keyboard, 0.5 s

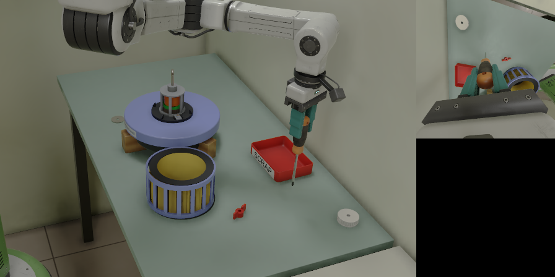R 241 747 1218, -1 100 2, -69 0 -73, 30. Base. Camera 998, 2 54 84, 100 -3 0

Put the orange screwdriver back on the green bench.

> d37 f58 s79 e10 x9
